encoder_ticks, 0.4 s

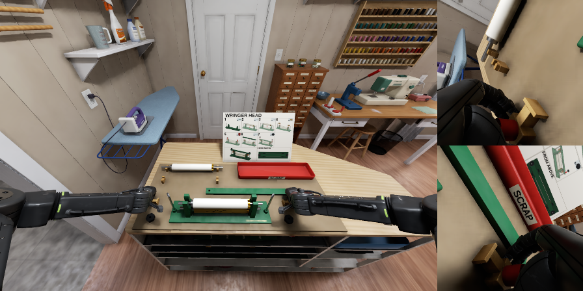R joints 76 57 -122 103 16 -56 82, 493 -338 26, 0 -34 -94, 100 0 0, 32, tips 12 15 105, 19 60 106, 5 60 105, -9 36 47, -19 35 43. L joints 77 56 -122 103 17 -57 82, 494 329 26, 0 34 -94, -100 0 0, 32, tips 12 -15 104, 20 -60 105, 5 -60 105, -8 -36 47, -18 -35 43. Torso joints 809. Base. Camera 139 1 669, 76 1 -65, 1 -100 0
2913,2701,665,3221,2234,1414,2977,32,12,15,105,19,60,106,5,60,105,-9,36,47,-19,35,43,2919,2685,659,3224,2240,1404,2985,32,12,-15,104,20,-60,105,5,-60,105,-8,-36,47,-18,-35,43,809,0,0,2048

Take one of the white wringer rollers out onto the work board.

3050,2773,654,3341,2337,1358,2880,69,12,-3,105,20,81,106,5,82,106,-9,35,52,-18,32,47,3059,2756,644,3344,2343,1349,2893,70,13,4,104,20,-82,106,5,-81,105,-8,-35,52,-18,-33,49,809,0,0,2048
